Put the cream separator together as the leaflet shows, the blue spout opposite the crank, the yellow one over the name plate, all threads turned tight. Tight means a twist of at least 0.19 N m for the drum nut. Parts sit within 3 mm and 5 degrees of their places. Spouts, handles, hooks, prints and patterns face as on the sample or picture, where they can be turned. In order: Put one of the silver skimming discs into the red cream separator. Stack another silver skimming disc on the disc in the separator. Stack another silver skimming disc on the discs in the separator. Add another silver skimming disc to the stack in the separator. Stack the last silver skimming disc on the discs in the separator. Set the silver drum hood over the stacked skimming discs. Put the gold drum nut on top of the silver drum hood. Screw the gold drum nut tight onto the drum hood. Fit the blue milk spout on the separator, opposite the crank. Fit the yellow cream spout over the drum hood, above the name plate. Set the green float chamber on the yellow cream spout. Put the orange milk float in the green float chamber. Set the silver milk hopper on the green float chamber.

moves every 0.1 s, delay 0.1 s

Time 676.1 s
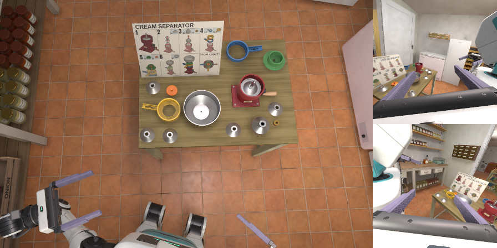C577 R528717209430529565568501573128e604767169 L426711241593508536537471412128e361781219

hold
R500498500 L500498500
R500493500e500492500 L500492500e500492500
R500485500e499486501 L500485500e501485500
R500479500e500479500 L500480500e500479500
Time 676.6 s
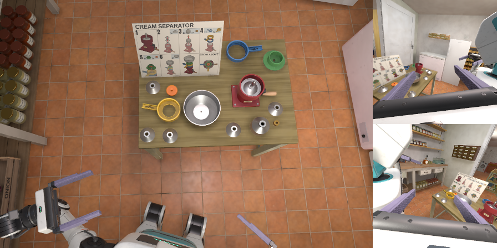C577 R528713209430529565568501573128e604763169 L426707241593508536537471412128e360778219

R500475500e503474497 L500475500e497475500
R500475500e502474498 L500475500e497475501
R500478500e500478500 L500479500e500479500
R500479500e500480500 L500479500e500479500
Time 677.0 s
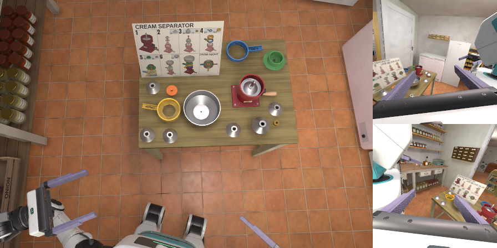C577 R528703209430529565568501573128e605752168 L426697241593508536537471412128e360767219

R500480500e499480500 L500480500e500480500
R500480500e500480500 L500480500e500480500
R500480500e500480500 L500480500e500480500
R500480500e500481501 L500480500e500480500
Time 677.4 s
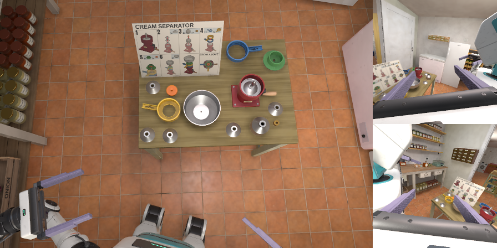C577 R528694209430529565568501573128e605743168 L426688241593508536537471412128e359758219

R500481500e499481501 L500481500e501481500
R500484500e497485502 L500484500e504485500
R500491500e496492503 L500491500e505491499
hold
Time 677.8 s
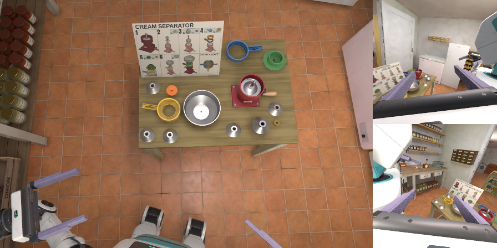C577 R528687209430529565568500573128e604737169 L426681241593508536537471412128e361751219

R500500500
hold
hold
hold
B501500498
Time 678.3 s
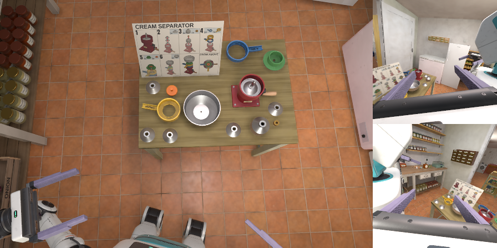C577 R528687209430529565568501573128e604737169 L426681241593508536537471412128e361751219

B505500493
B510500484
B516500475
L501500501 B522499466
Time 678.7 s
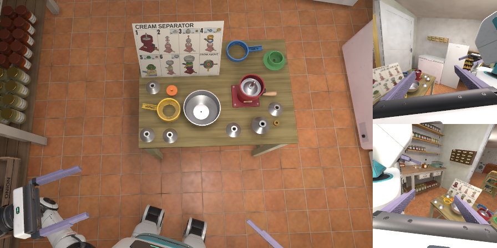C577 R530687210432529567571500571128e605737167 L429681245594507533534471411128e365751228

B528499459
B532499451
L501500501 B536498444
B540497438
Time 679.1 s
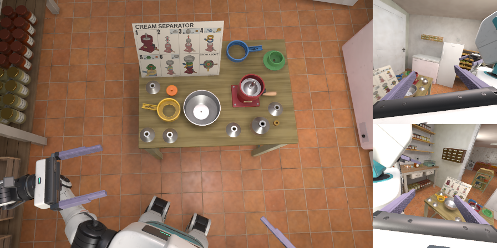C577 R541687213442529576580500561128e609737160 L445681262598508520521471407128e380751255

B544497433
R501500500 B547497428
B549497424
L501500500 B551497422
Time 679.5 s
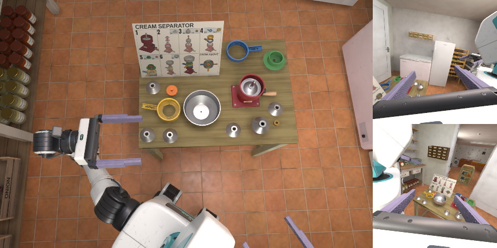C577 R558687216459529587591500542128e614737149 L475681284600508499501471404128e411751292

B552496420
B552496419
B552496420
R500500499 B551496421
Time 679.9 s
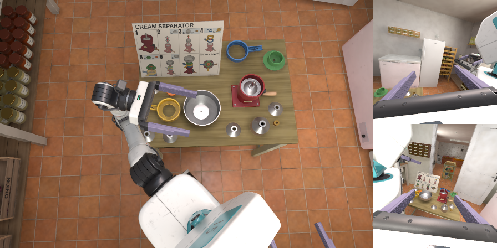C577 R578687215482529594598501519128e615737136 L514681301596508474478471407128e454751324

L500500500500500500500 B550496423
B547497427
B545497431
B541497436
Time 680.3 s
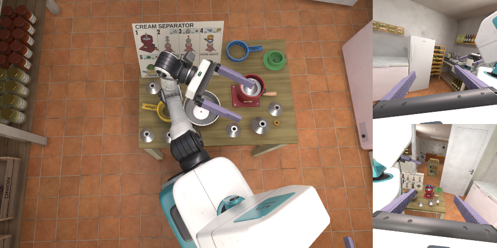C577 R596687209504529596600501496128e614737124 L553681308588508453457470415128e499751344

B538498442
L499499499 B533499449
B529499456
B523499463
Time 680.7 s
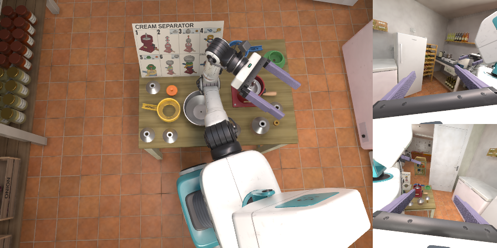C577 R608687202520529594598501479128e612737116 L583681306578508438443470424128e534751351

R500500500 L499500500 B518499472
B513500481
B507500489
L499500501 B502500498
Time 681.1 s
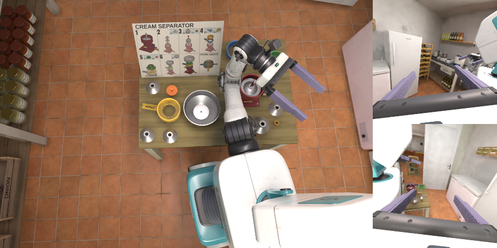C577 R613687198527529592596501471128e610737112 L596681304573508433437471428128e548751353

R499500500 B500500506
B500500512
B500500518
B500500525
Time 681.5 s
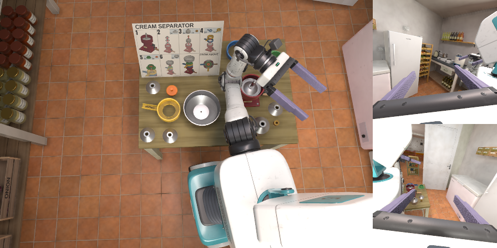C577 R614687200525529592596501474128e614737115 L594681305575508434439471427128e543751353

B500500531
R500500501 B501500537
L499500500 B501500543
B501500548
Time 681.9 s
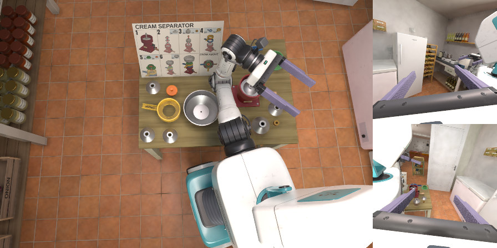C577 R616687207516529594599501484128e626737123 L586681310581508442447471421128e530751352

B500500553
B500500558
B501500563
L500500501 B501500567
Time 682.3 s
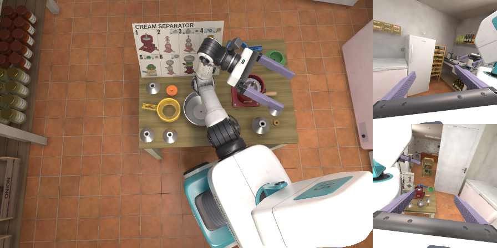C577 R619687220499529596600501500128e643737139 L571681316590508457461471413128e508751347

B501500571
B501500574
L500500500500499500500 B501500577
L500500500 B500500579
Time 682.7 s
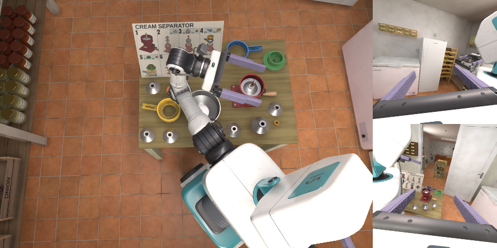C577 R619687236478529593597501522128e661737164 L551681320597508478481471406128e482751336

B500501581
B501501583
B501500584
R500500501 B501499584
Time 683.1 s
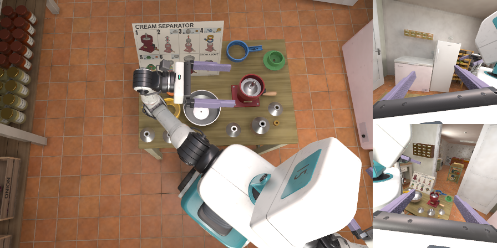C577 R614687255456529585589501546128e673737196 L528681320600508504506471405128e457751318

B501500583
B501500583
B501500582
B501500580
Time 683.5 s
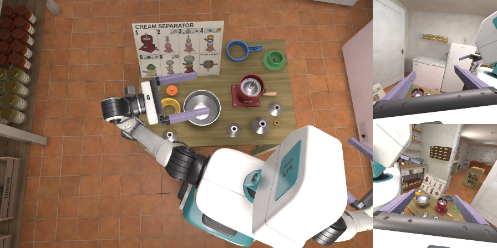C577 R605687273436529571574501567128e677737230 L505681313595508529530470409128e437751293

B500500578
B500500575
B501500572
B501500568
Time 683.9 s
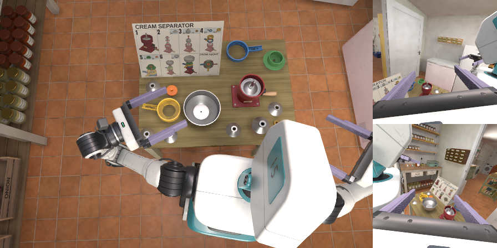C577 R593687285421529554556501583128e673737261 L486681301586508551550471419128e425751266

R501500500 B501500564
B501500560
B500500556
B500500550
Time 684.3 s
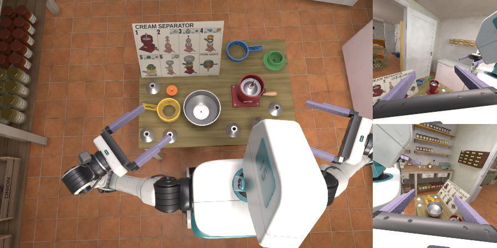C577 R581687294412529537539501592128e665737284 L474681289574508566565471430128e420751243

L501500500 B500500545
L501500501500501500500 B501500539
B501500533
B500500527
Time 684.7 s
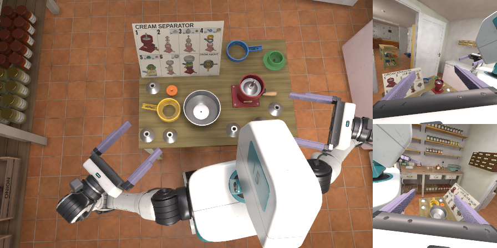C577 R572687298408529525527501596128e657737299 L466681279566508575573471439128e419751228

B500500521
B500500514
R501500500 B500500508
hold
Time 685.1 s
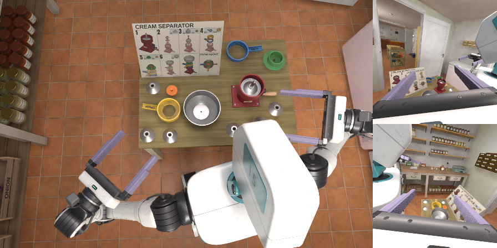C577 R568687300406529520521501598128e654737304 L464681275561508579577470443128e419751222

hold
hold
hold
hold
L500508506499499501460
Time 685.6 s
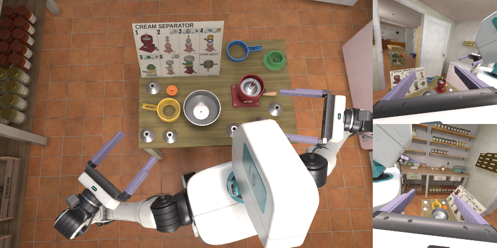C577 R568687300406529520521501598128e654737304 L464681275561508579577471443128e419751222

L499517514498499502460
L498527522498499503460
L497535528497498504500
L497539532496497505460
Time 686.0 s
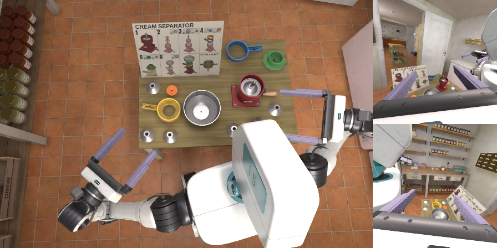C577 R568687300406529520521501598128e654737304 L463690282560512579579472445101e425759223

L497541533496496506466
L497542533496496506500
L496541533495496506500
L496541533495497506500
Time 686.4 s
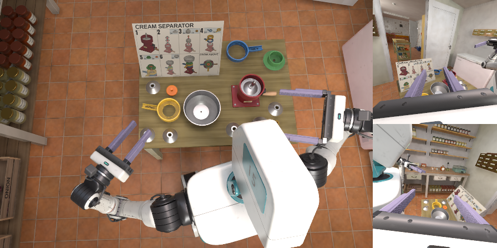C577 R568687300406529520521501598128e654737304 L462708296555521581583475450056e433767222

L496541534496497505500
L496542534496496505500
L496541533496496506500
L495541533496496506500
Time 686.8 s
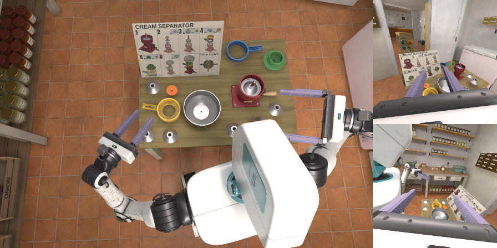C577 R568687300406529520521500598128e654737304 L460726311549530582587479455056e440772221

L495541533496496505500
L495541534496496505500
L496541534496496506500e508505508
L496541533496497506500e508505511
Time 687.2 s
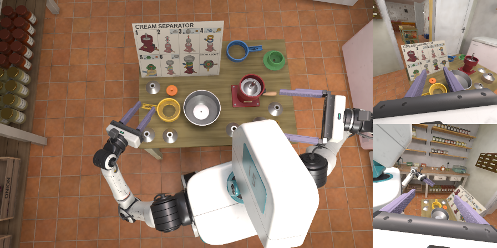C577 R568687300406529520521500598128e654737304 L459744326543539582590484460056e443774222

L495541533496497505500
L495541534496496505500
L495540534496496506500
L495541533496496506500
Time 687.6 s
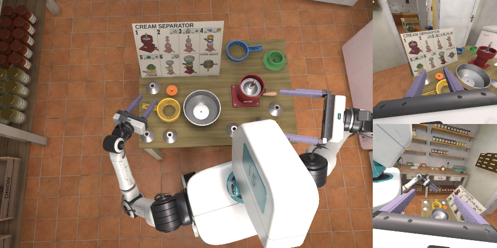C577 R568687300406529520521500598128e654737304 L457762340536547581593489465056e446776228

L495541533496496505500e509503519
L495541534496496505500e511503521
L495540534496497505500e509501522
L495539532496497505500e509500522
